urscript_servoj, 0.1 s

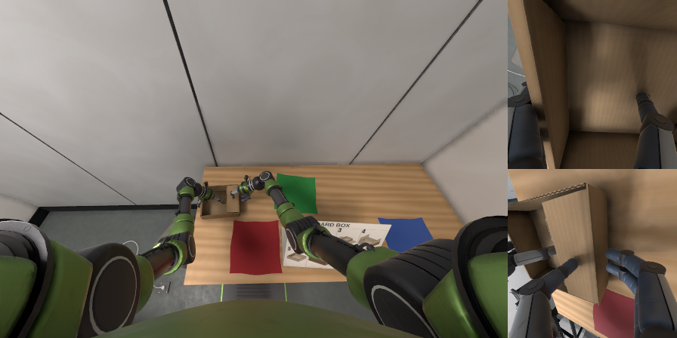R joints -18 20 50 70 -70 77, 520 86 70, -4 43 -90, 7 -90 -43, 40, tips 0 -30 146, 12 28 146, -12 28 146. L joints 15 13 61 40 -84 71, 508 256 15, 0 -2 -100, 7 -100 2, 126, tips 0 75 146, 12 -74 147, -12 -74 147. Torso joints 765. Base. Camera 102 -2 979, 56 0 -83, -1 -100 0
servoj([-0.3171, 0.3571, 0.8779, 1.2201, -1.2268, 1.3503]) # right
rq_move(174) # right
set_thumb([0.000, -0.030, 0.146]) # right
set_index([0.012, 0.028, 0.146]) # right
set_middle([-0.012, 0.028, 0.146]) # right
servoj([0.2534, 0.2228, 1.0602, 0.7044, -1.4703, 1.2476]) # left
rq_move(0) # left
set_thumb([0.000, 0.075, 0.146]) # left
set_index([0.012, -0.074, 0.147]) # left
set_middle([-0.012, -0.074, 0.147]) # left
set_torso([0.765])
set_base([0.000, 0.000, 0.0000])

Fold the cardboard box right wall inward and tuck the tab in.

servoj([-0.3524, 0.3682, 0.8775, 1.1493, -1.1860, 1.4008]) # right
rq_move(173) # right
set_thumb([0.000, -0.031, 0.146]) # right
servoj([0.2541, 0.2331, 1.0186, 0.7020, -1.4517, 1.2301]) # left
rq_move(19) # left
set_thumb([0.000, 0.065, 0.149]) # left
set_index([0.012, -0.068, 0.149]) # left
set_middle([-0.012, -0.071, 0.148]) # left
set_torso([0.764])
